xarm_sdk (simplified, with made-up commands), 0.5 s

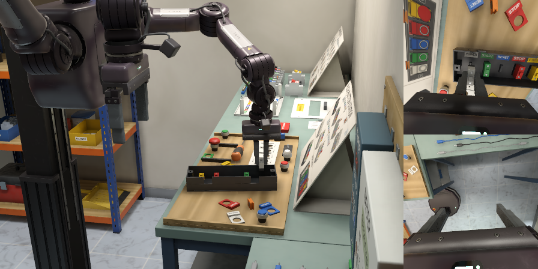R 380 -483 402, 0 0 -100, 0 -100 0, 110. L 540 103 89, 0 0 -100, -98 -18 0, 14. Base. Camera 725 -1306 711, -24 91 -35, 97 24 -4
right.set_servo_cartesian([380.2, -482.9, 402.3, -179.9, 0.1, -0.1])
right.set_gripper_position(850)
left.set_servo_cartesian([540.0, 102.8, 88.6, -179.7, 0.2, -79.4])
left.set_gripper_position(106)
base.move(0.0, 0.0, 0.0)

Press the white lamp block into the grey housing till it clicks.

right.set_servo_cartesian([380.5, -482.8, 402.2, -179.9, 0.2, -0.1])
left.set_servo_cartesian([541.5, 103.7, 48.0, -179.7, 0.2, -79.4])
left.set_gripper_position(0)
base.move(0.1, 0.0, 0.0)
